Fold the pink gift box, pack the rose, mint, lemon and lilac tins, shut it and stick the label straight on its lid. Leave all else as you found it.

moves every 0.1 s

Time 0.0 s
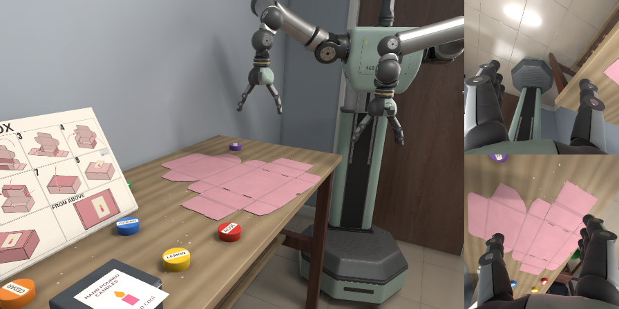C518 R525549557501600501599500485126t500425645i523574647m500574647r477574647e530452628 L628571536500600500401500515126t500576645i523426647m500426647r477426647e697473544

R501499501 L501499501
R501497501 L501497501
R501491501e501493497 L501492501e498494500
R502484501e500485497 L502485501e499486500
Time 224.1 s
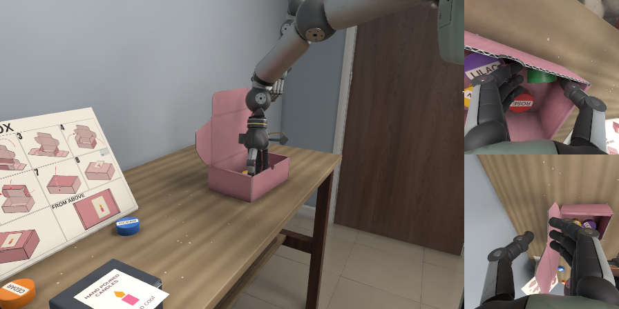C518 R524537545462592513572538442025t500478645i523521646m500521646r477521646e606435572 L515589486496595470472470409061t500540645i523461646m500462646r477461646e547479453

L500504497
L501505497
L501505497
L501505496
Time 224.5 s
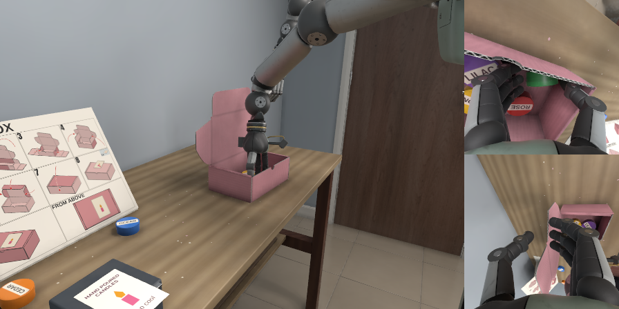C518 R524537545462592513572538442025t500478645i523521646m500521646r477521646e606435572 L515592486496595470472470409061t500540645i523461646m500462646r477461646e548481454

L502504496
L501504497
L501503497
hold
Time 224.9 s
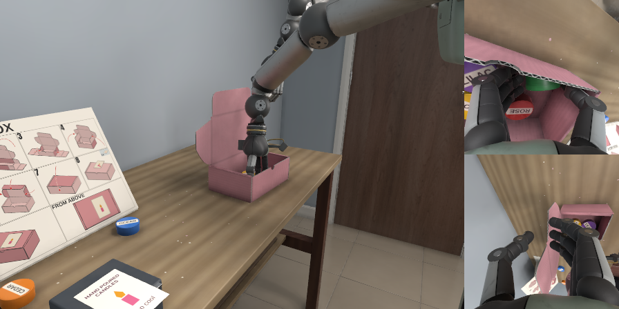C518 R524537545462592513572538442025t500478645i523521646m500521646r477521646e606435572 L515594485496595470472470409061t500540645i523461646m500462646r477461646e549483454

hold
hold
hold
hold
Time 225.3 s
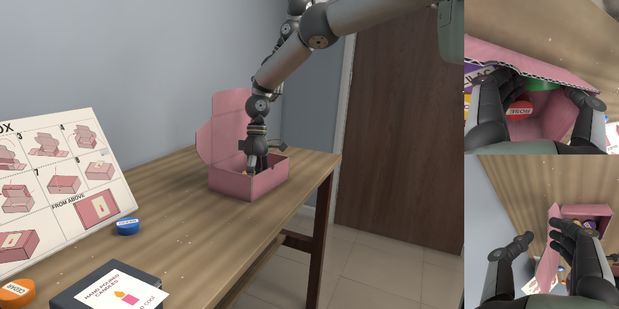C518 R524537545462592513572538442025t500478645i523521646m500521646r477521646e606435572 L515594485496595470472470409061t500540645i523461646m500462646r477461646e549483454

L502498496
hold
hold
hold
Lt500496500i500503500m500503500r500503500
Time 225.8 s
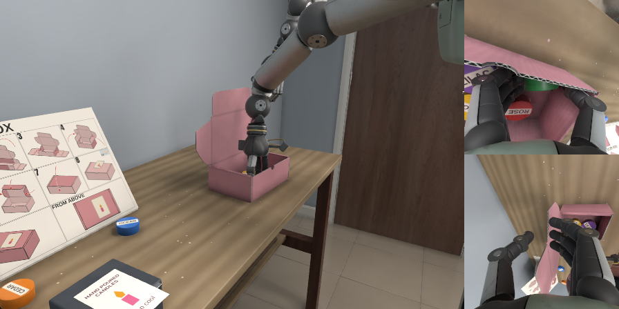C518 R524537545462592513572538442025t500478645i523521646m500521646r477521646e606435572 L515594485496595470472470409061t500540645i523461646m500462646r477461646e549483453

L501499499t500495500i500505500m500505500r500505500
L501499498500499500500
L501499498t500495500i500505500m500505500r500505500
Lt500495500i500505500m500505500r500505500
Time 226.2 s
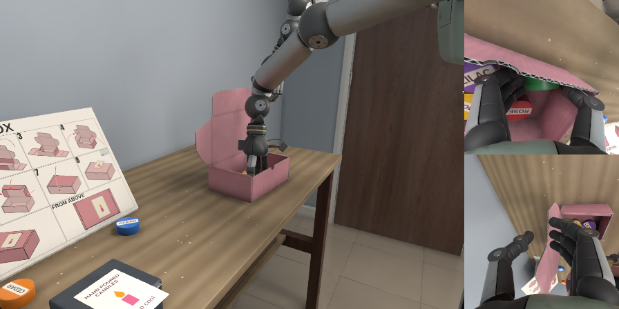C518 R524537545462592513572538442025t500478645i523521646m500521646r477521646e606435572 L515594485496595470473470408052t500536645i523466647m500466646r477466646e549483454

Lt500499500i500501500m500500501r500500501
Lt500497500i500501500m500501500r500501500
Lt500494499i500501499m500503499
Lt500495499m500504499r500502499
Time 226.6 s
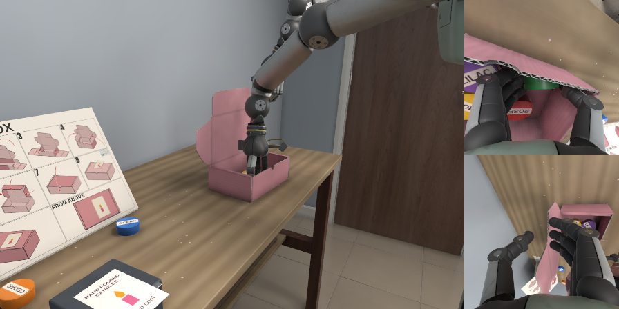C518 R524536545462592513572538442025t500478645i523521646m500521646r477521646e606435572 L515594485496595470473470408051t500535645i523468647m500466647r477467647e549483454

Lt500494499i500503499m500506499r500503499
Lr500503500
Li500502500
L501498498501501500500m500507499
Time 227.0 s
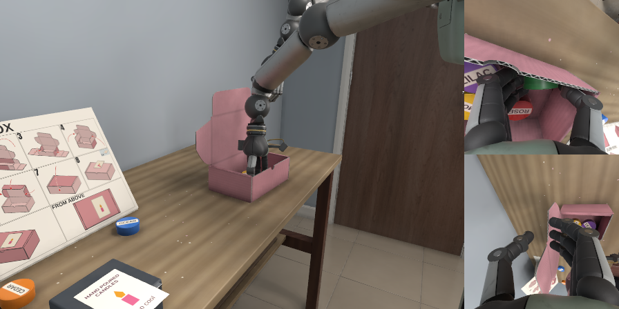C518 R524537545462592513572538442025t500478645i523521646m500521646r477521646e606435572 L515594485496595470473470408049t500533644i523471646m500466646r477471646e549483454

L500497501505506501500t500495499
L498496505509511504500i500501500r500501500
L496496506512513506500
L498498506512514506500
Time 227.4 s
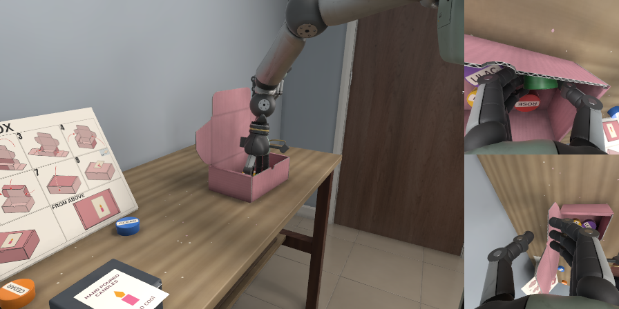C518 R524537545462592513572538442025t500478645i523521646m500521646r477521646e606435572 L514593487488598482462479410049t500533644i523472646m500466646r477471646e540477444

L498499506511514506500e483496472
L497499507511513507500
R501499499 L496500507509510507500
L496499506507508506500
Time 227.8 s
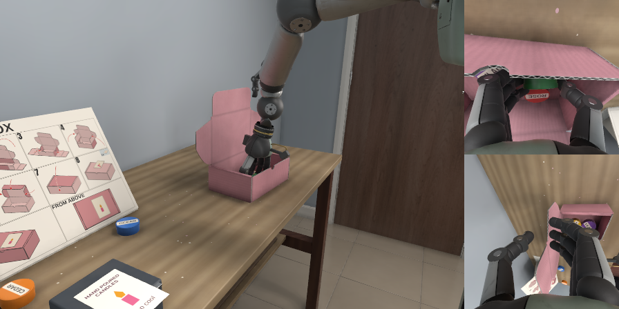C518 R524536545462592513572538442025t500478645i523521646m500521646r477521646e607435572 L512593491477597500447487416049t500533644i523472646m500466646r477472646e534475434

L498499503504505504500
L499499500
hold
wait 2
L501499499
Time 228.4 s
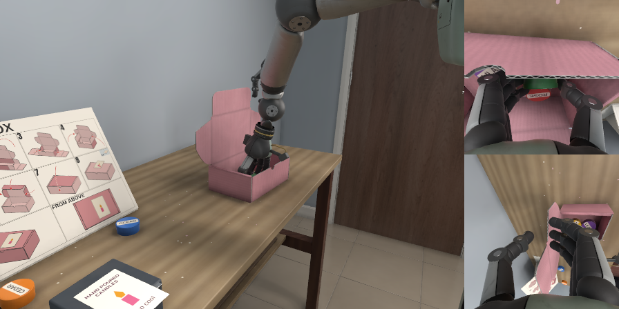C518 R524537545462592513572538442025t500478645i523521646m500521646r477521646e606435572 L511593492474596504444488418049t500532644i523472646m500466646r477472646e533475432

L501499500
L500499501
Lt500495500m500508499
hold
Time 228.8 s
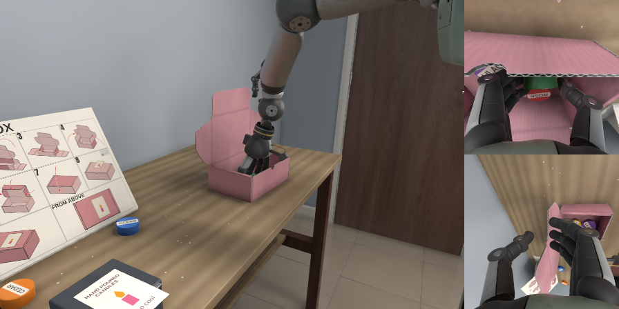C518 R524537545462592513572538442025t500478645i523521646m500521646r477521646e606435572 L511593493474596504444488418049t500533644i523472646m500466646r477472646e533475433

hold
L500500498
L500501498
L500502497
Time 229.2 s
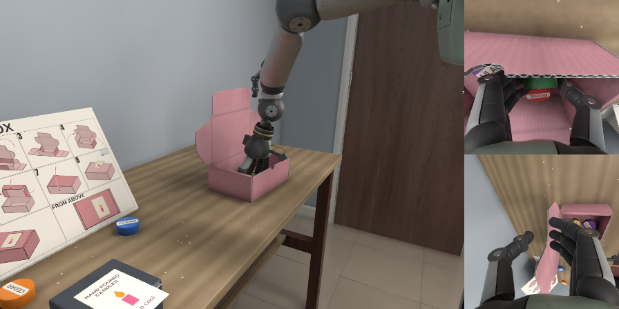C518 R524537545462592513572538442025t500478645i523521646m500521646r477521646e606435572 L511594492474596504444488418049t500532645i523472646m500466647r477472646e533475433

L500502497500499501500t500494499i500501501m500509499r500501500
L500500497500499500500
L501499497500500499500
L501500497500500498500m500507499
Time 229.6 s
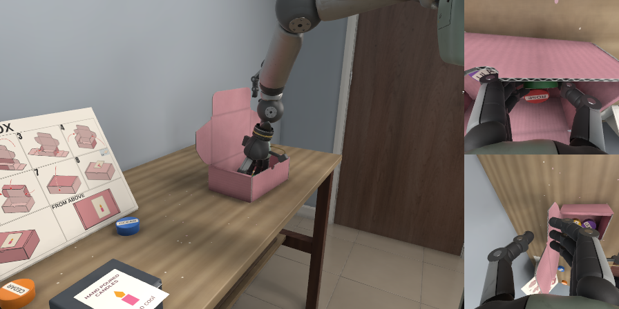C518 R524537545462592513572538442025t500478645i523521646m500521646r477521646e606435572 L511594491475597504444489418049t500532645i523473646m500466647r477472646e533475432

L502501497499500498500t500496499i500499500
L502501497499500498500t500497499m500506499r500499500
L503501497499501498500
L502501497499500498500i500499500
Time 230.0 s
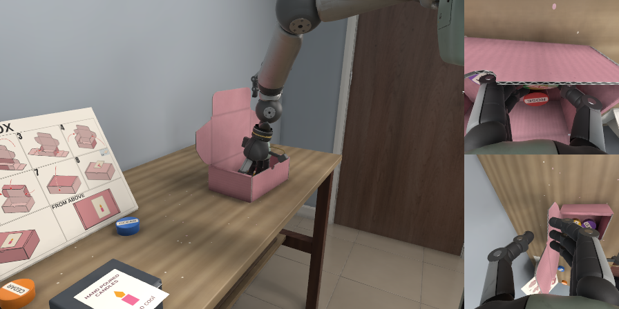C518 R524537545462592513572538442025t500478645i523521646m500521646r477521646e606435572 L511595491477597503443489418049t500533645i523472646m500466647r477472646e533476432

L502501498499500497500i500500499m500507499
L502502498t500494499i500502499m500508499r500501500
L502501497500500498500m500508499
L503500497499500497500
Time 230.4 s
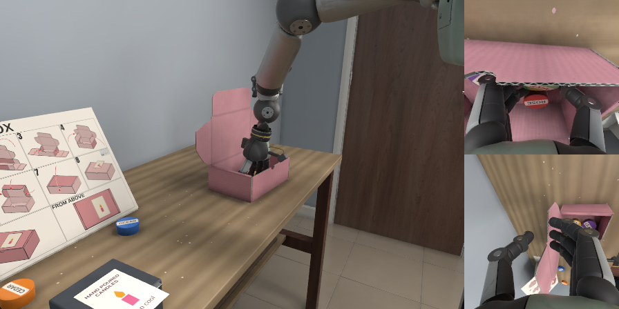C518 R524537545462592513572538442025t500478645i523521646m500521646r477521646e606435572 L512596490481598502443491418047t500532645i523473646m500467646r477472646e533476432

L502501497499500497500i500501500
L502501498500501498500t500496500i500500501m500505500
L502501498500501498500t500498500i500498501m500504500r500498500
L502501498499500498500t500499500
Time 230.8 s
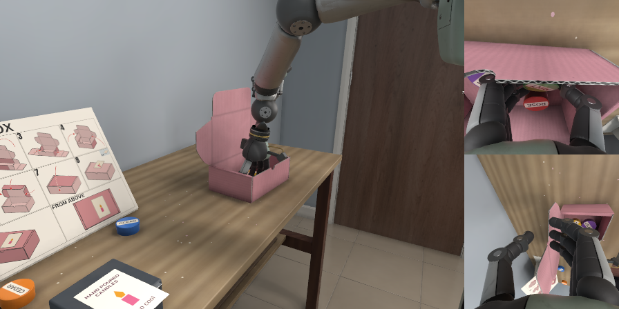C518 R524537545462592513572538442025t500478645i523521646m500521646r477521646e606435572 L512596490485599501442492419047t500532645i523473646m500468647r477472646e533477432

L502501498499500497500i500497501m500503500
hold
Lm500504499
Lt500497500i500498501
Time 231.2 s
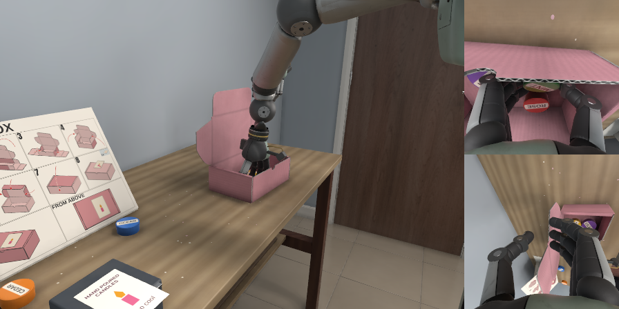C518 R524537545462592513572538442025t500478645i523521646m500521646r477521646e606435572 L512596490487599500442493419047t500532645i523473646m500468647r477471646e533477433

Lm500505499
hold
Lm500504499
hold
Lt500498499
Li500497500m500503499
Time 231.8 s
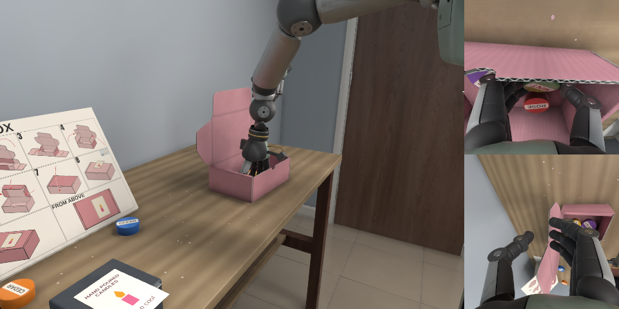C518 R524537545462592513572538442025t500478645i523521646m500521646r477521646e606435572 L513596490487599500442493419047t500532645i523473646m500468646r477471646e533477433

L501498499m500503500
L500497498500500500500m500504500
L499497499t500496499i500500501m500505499r500501500
L498498500t500494499i500502500m500507499r500502500
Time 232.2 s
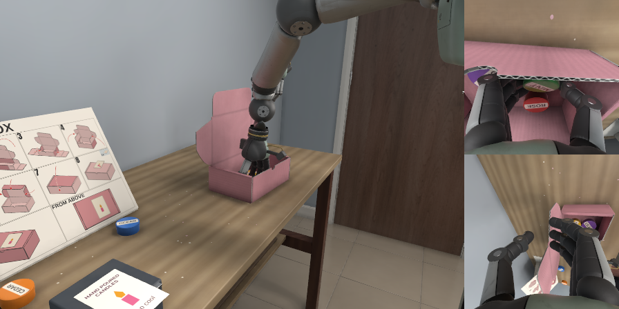C518 R524537545462592513572538442025t500478645i523521646m500521646r477521646e606435572 L512596490488599500442493419046t500532645i523471646m500468647r477471646e533477433

L498498501
L498499501
Lt500497500m500503500
Lt500501500i500499500m500501500r500499500
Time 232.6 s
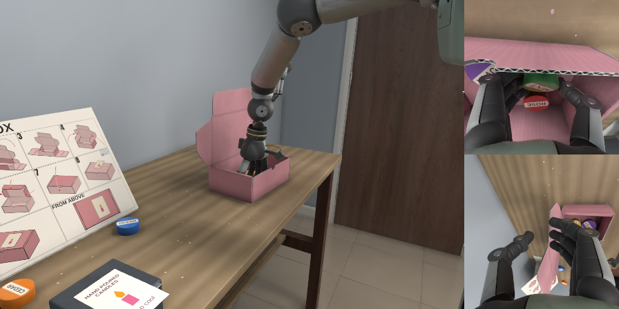C518 R524537545462592513572538442025t500478645i523521646m500521646r477521646e606435572 L511596490488599500442493419046t500532645i523472646m500467647r477472646e534477433

Lm500499500r500498500
Lt500501500i500498500
L500498499t500501500i500498500m500499500r500497500
Lt500502500i500498500m500499500
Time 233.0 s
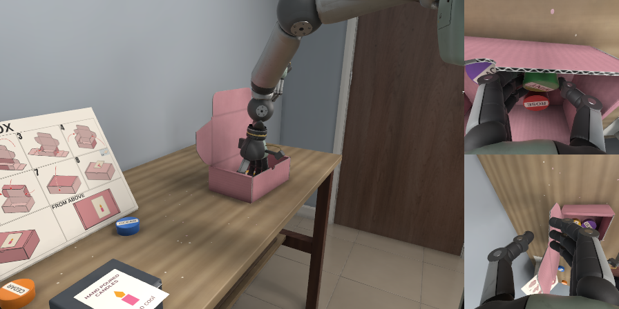C518 R524537545462592513572538442025t500478645i523521646m500521646r477521646e606435572 L511595490488599500442493419049t500533645i523470646m500466647r477470646e534477433

Lt500506500i500494500m500495500r500494500
Lt500509500i500492500m500494500r500493500
Lt500509500m500495500
Lt500506500m500499500r500496500
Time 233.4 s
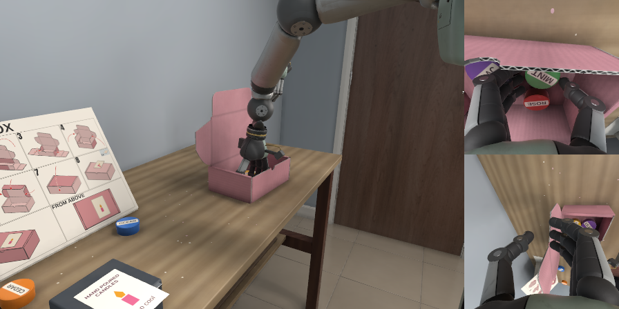C518 R524537545462592513572538442025t500478645i523521646m500521646r477521646e606435572 L511595490488599500442493419060t500539645i523464646m500461647r477464646e534477433

Lt500504500
hold
hold
Lt500501500
hold
Lt500499500
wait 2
R502499494 L502487500t500499500
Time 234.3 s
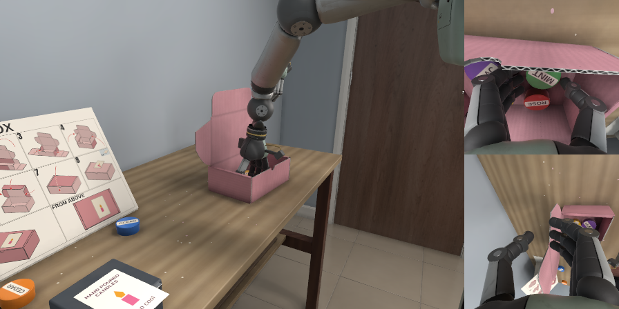C518 R524537545462592513572538442025t500478645i523521646m500521646r477521646e606435572 L511595490488599500442493419062t500542645i523462646m500461647r477463646e534477433

R504498490501501500500 L503474502t500499500
L502464501t500498500
L502460499
L500459499
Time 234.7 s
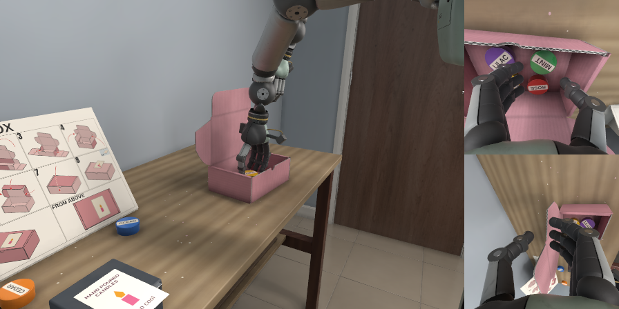C518 R525536543463592514572538442025t500478645i523521646m500521646r477521646e605435572 L512582491487599501442493419061t500540645i523462646m500461647r477463646e531468430

L498461497500502500500i500502501m500502500r500501501e495472492
L492464492500512503500t500495500i500505501m500505500r500505501
R501499498 L486465487499522506500t500492500i500508500m500509500r500509500
L482467484499527506500t500489500i500511500m500511500r500511500
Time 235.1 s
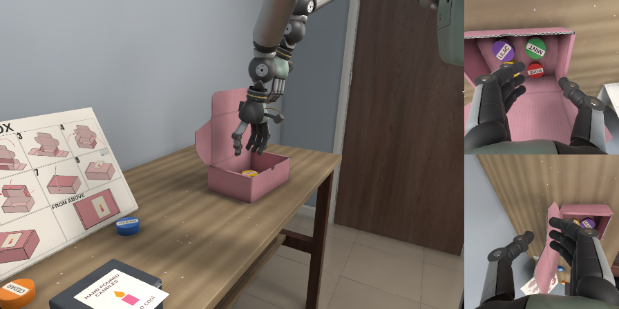C518 R525536543463592514572538442025t500478645i523521646m500521646r477521646e605435571 L508566489483599503429490430054t500537645i523466647m500465647r477466647e528455424

L480469484499528506500t500488500i500512500m500512500r500512500
L479470485500529507500t500488500i500505500m500506500r500505500
L479470488500528507500t500495500i500505500m500506500r500505500
L479472489499528507500t500495500i500504500m500504500r500504500e499483477
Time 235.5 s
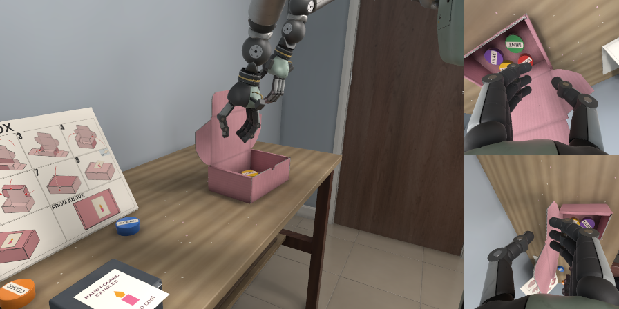C518 R525536543463592514572538442025t500478645i523521646m500521646r477521646e605435571 L500554483477597510410483461033t500526645i523475647m500475647r477475647e526443412

L479473491499528507500t500497499i500504499m500503499r500504499e499488476
L478475492499528507500t500498500i500502500m500502500r500501500e500489477
L477477493499529507500i500501500r500501500e500494476
L478482495500529507500t500499500e500498479
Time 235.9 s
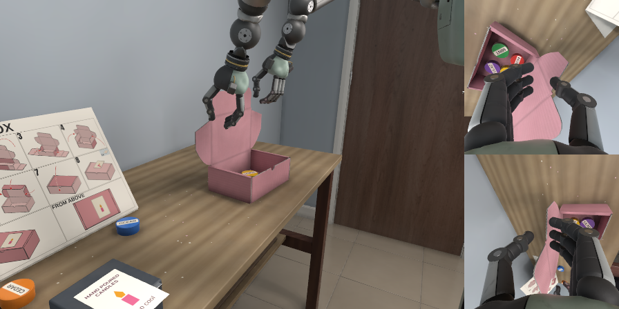C518 R525536543463592514572538442025t500478645i523521646m500521646r477521646e605435571 L489542480473594520404471507027t500523645i523478647m500478647r477479647e526438401

L478485497500528507500e501496485
R501499500 L478488499499529507500
L480492500499526507500
L488495501500516505500
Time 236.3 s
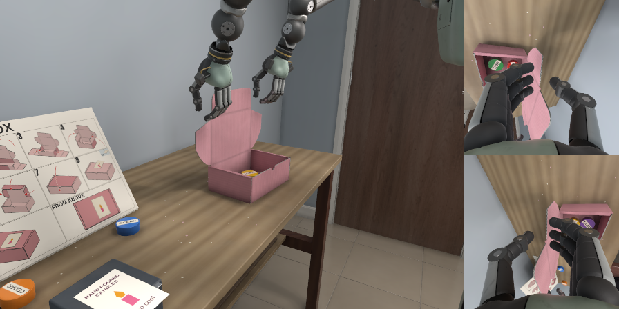C518 R525536543463592514572538442025t500478645i523521646m500521646r477521646e605435571 L479537479475592530419463545026t500523645i523479647m500479647r477479647e526436396

L497498500500506502500
hold
L502499499500500500500
hold
hold
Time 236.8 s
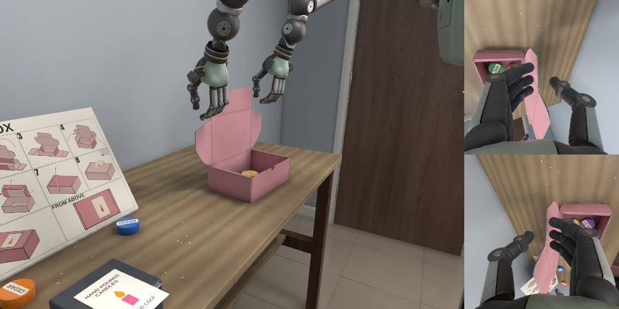C518 R525536543463592514572538442025t500478645i523521646m500521646r477521646e605435571 L478536479475592532422462549026t500523645i523479647m500479647r477479647e526436396

R500509499 L501509501
R499518498 L502518503e496518507
R498522498 L502522504e495524507
R498521499499501500500 L502522503
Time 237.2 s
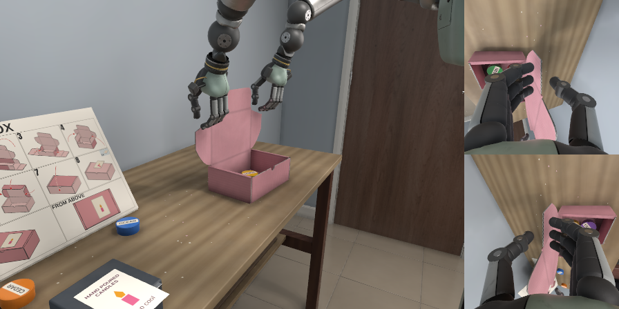C518 R524544542463592514572538442025t500478645i523521646m500521646r477521646e603439571 L478544481475592531422462549026t500523645i523479647m500479647r477479647e525442397

R499521499 L502521502
R500520498t500502500i500499500m500499500r500499500 L503520502t500498500i500502500m500503500r500502500
R500511498t500506500i500496500m500496500r500495500 L502511501500500500500t500495500i500505500m500506500r500505500
Li500505500r500505500
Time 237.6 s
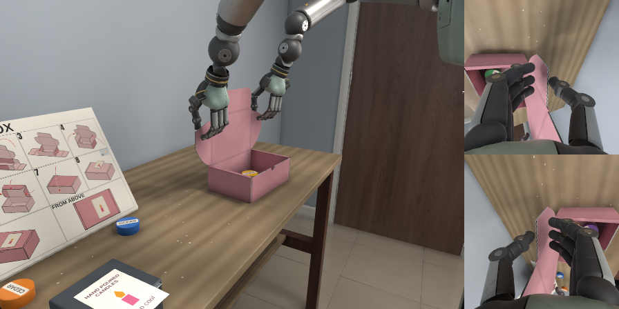C518 R523551542463592514571538441021t500480645i523519646m500519646r477519646e601444570 L478551482475592531422462550021t500521645i523481647m500482647r477482647e524447399

R501499500t500506500i500496500m500496500r500495500 Lt500495500i500506500m500506500r500505500
Rt500506500i500496500m500496500r500495500 Lt500495500i500506500m500506500r500505500
Rt500506500i500496500m500496500r500495500 L501499500t500495500i500506500m500506500r500505500
Rt500506500i500496500m500496500r500495500 Lt500495500i500506500m500506500r500505500
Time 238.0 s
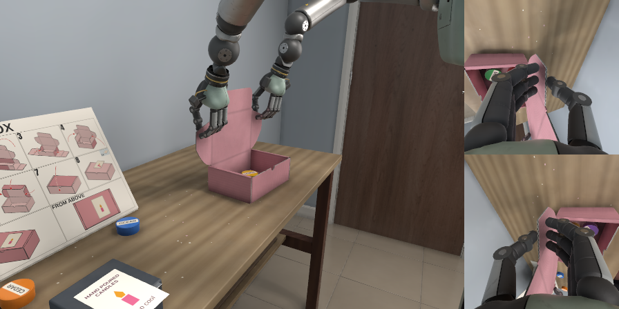C518 R523551542463592514571538441012t500486645i523515646m500515646r477514647e601444570 L478551482475592531422462550011t500516645i523487647m500488647r477487647e524447399

Rt500506499i500496500m500495500r500495500 Lt500495500i500506500m500506500r500505500
Rt500506499i500496500m500495500r500495500 Lt500495500i500506500m500506500r500505500
Rt500506500i500496500m500495500r500495500 Lt500495500i500506500r500506500
Rt500499500i500496500m500495500r500500499 Lt500499500i500502500m500502499r500503500
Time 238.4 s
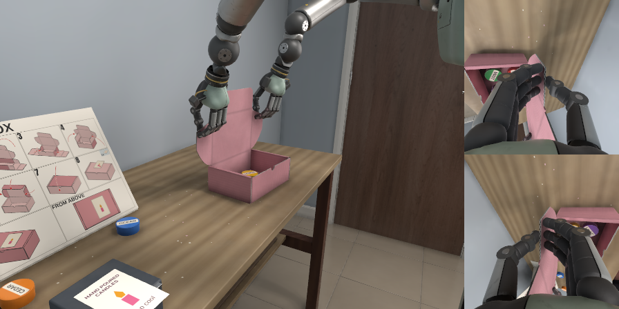C518 R523551542463592514571538441002t500490646i523511646m500510647r477510647e601444570 L478551482475592531422462550002t500513646i523493648m500493648r477492647e524447399

Rt500499500i500496501m500501500 Lt500493497i500503498m500505497r500503498
Ri500498500m500501499r500501499 Lt500487493i500506496m500508496r500505497
Rt500509497i500498499m500497499r500495499 Lt500482491i500508496m500509496r500507496
Rt500516493i500496497m500492497r500492498 Li500508496
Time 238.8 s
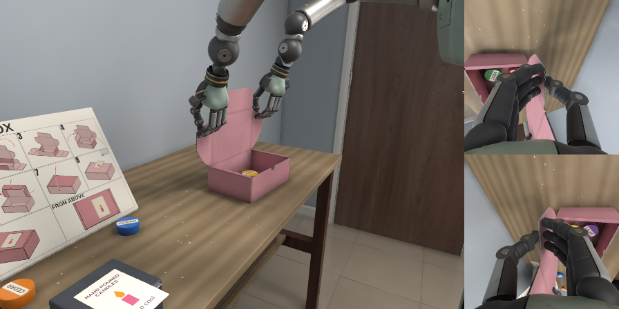C518 R523551542463592514571538441002t500490645i523509647m500509646r477509646e601444570 L478551482476592531422462550000t500511645i523494646m500494647r477493646e524447399

Rt500520491i500493497m500490497r500489497 Lm500510496r500507497
Rt500518491i500492496m500491496
Rr500490496e500506501
Rm500491496e502513504
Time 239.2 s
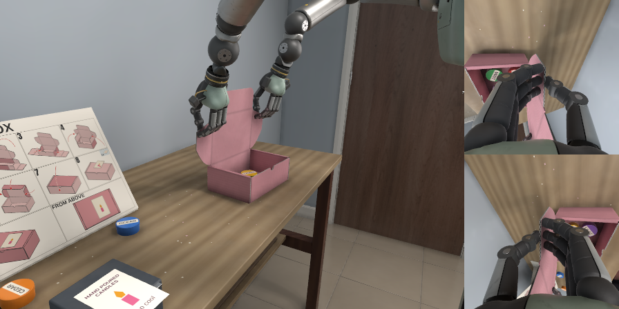C518 R523551542463592513571537441000t500492645i523509646m500509646r477508647e601445571 L478551482476592531422462550000t500511645i523494646m500494647r477493646e524447399

Re503516505
R503499497499507500500 L504499499500493499500
R505499494498518500500 L508499498500482498500
R505499491497525499500 L511499497500475497500
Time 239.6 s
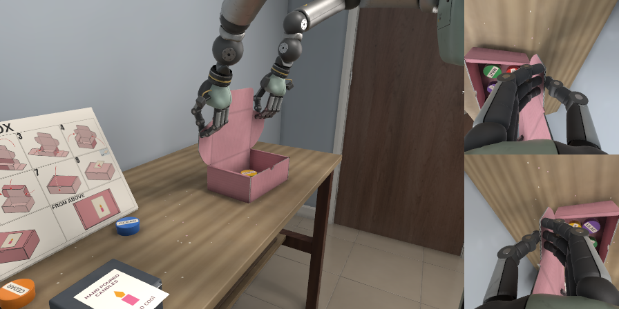C518 R524551541466592517560536429000t500492645i523509646m500509646r477509646e601449571 L480551481473592527414464535000t500511645i523494646m500494647r477493646e524447400

R505499489497527499500 L512499497500473497500
R506499489496528499500e481503481 L512499499501473496500
R505499489494527500500e485500484 L512499500501474494500
R505500488493527500500 L513500500502474493500
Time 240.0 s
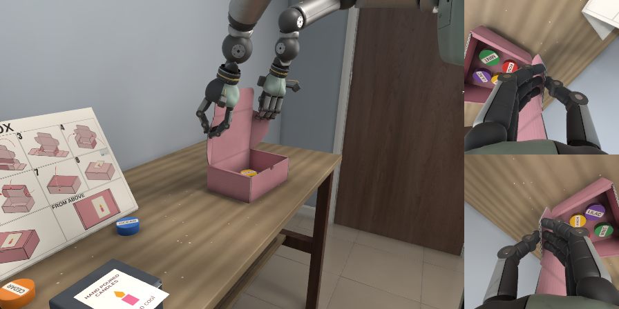C518 R526551537476594523527529408000t500492645i523508646m500508646r477508646e595450565 L484551480471594516404471498000t500511645i523496645m500494647r477493646e524449404

R505500487492526500500 L514500500503475493500i500505498m500509496r500508497
R505501486491526503500t500516492i500494498r500490496 L514501500505475493500
R505501485491526506500 L515501500508475493500
R505502485492525508500e500508500 L516502500510475494500e499509492
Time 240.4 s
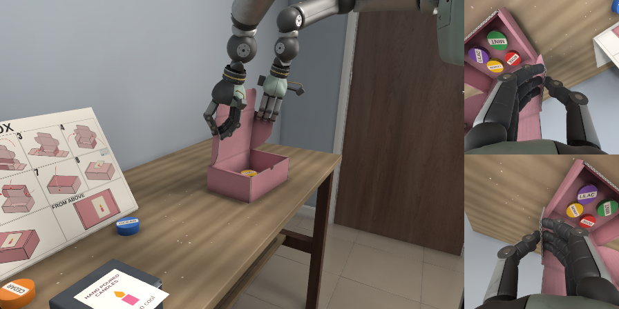C518 R528552532479596519488517402000t500492645i523509646m500508646r477508646e593454563 L490552480475596515410483460000t500510644i523495646m500494647r477493646e524453403

R505502484492525509500e501510502 L516502500511475494500
R503502486490524509500 L514501501511476493500
R500501489487522508500 L510500504511478490500
R501503489486519511500 L509502503514481491500
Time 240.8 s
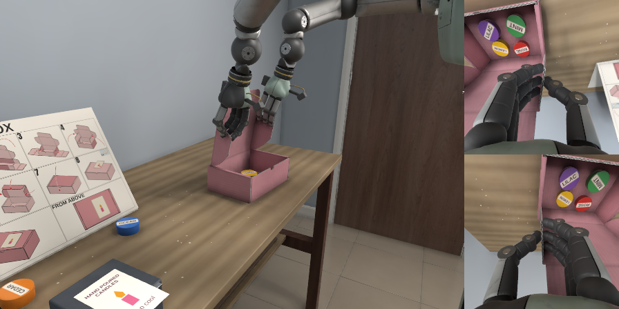C518 R529553527473595513454499411000t500493644i523509646m500508646r477507646e596458566 L495553481480595523428502430000t500510644i523495646m500494647r477493646e524457398

R504505489489516515500 L511504501517484495500
R509509486494513520500t500515493i500492497 L515508496521487500500
R513513484499509523500 L518512492523491506500
R515515484502504523500e514523508 L517514490521496509500
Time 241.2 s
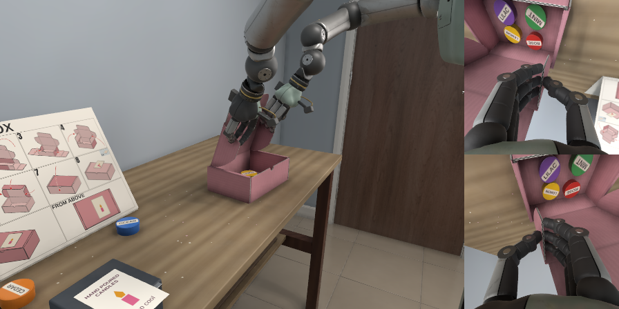C518 R532557521448584513443477421000t500493644i523510647m500508646r477507646e604467573 L501558479472584546441523423000t500509644i523494646m500494647r477494646e527467379

R513515487504499519500e514522507 L514513491517501510500
R512515491506496516500e514519507 L511513493514503510500
R512514493506496514500t500514494i500490496m500490496 L509512494512504510500t500486493i500508496m500510495
R510512495506496510500 L507509495509504509500e514520481
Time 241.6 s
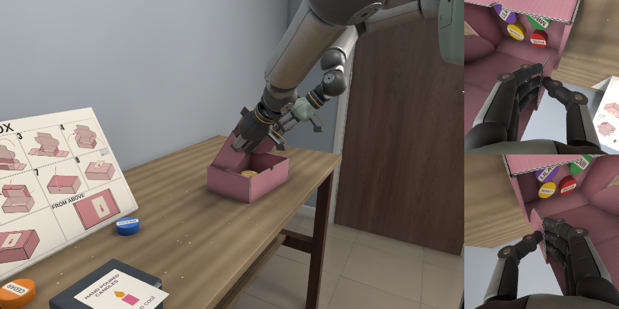C518 R536562518430569517452471417000t500493644i523510647m500509647r477508646e609474575 L505563476464569562434528430000t500509644i523494646m500494647r477494646e534476363

R507509497505496507500e488489494 L504506496506503507500e511517488
R506508496505496506500t500513494r500490495 L504505497505503506500
R506508497505496506500 L504506497505503506500
R504509497505495505500e478493482 L504506497504503506500
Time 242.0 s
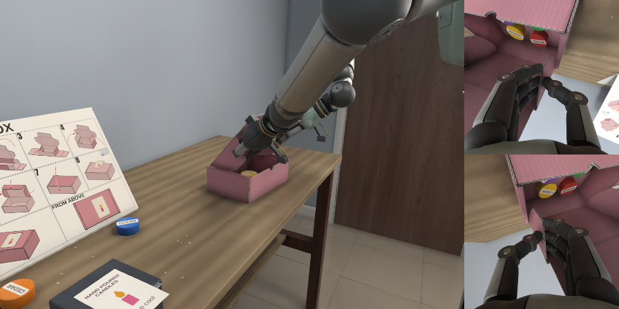C518 R538565516423561518458473413000t500493644i523510647m500509647r477507646e601468570 L506566475461561568429527435000t500509643i523494646m500494647r477494646e538482359

R504509497505495505500e492512490 L504506497504503506500
R505509498505496505500e502528495 L505506498504503507500
R505509497505496506500e508544494 L504506499504502507500
R506510499507497506500e513552492 L504507498504502507500
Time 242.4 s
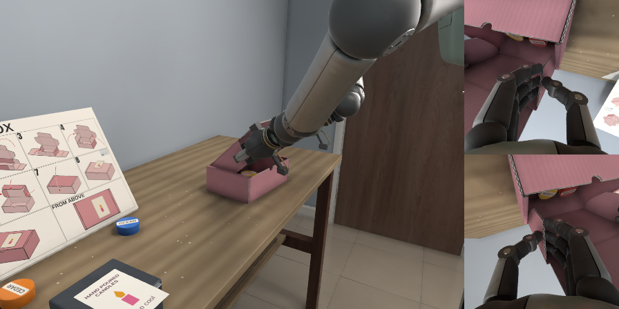C518 R539568515419555518463475410000t500493644i523510647m500509647r477507646e601478568 L507569473458555572425523439000t500509643i523493646m500494647r477494646e540486358

R506510501508498506500e509547487 L504508498504502508500
R504510501508498506500e502536482 L504508498504501508500
R503511500507498506500e500530481 L504509498504501507500
R503510500506498506500e502526483 L503509498504501507500
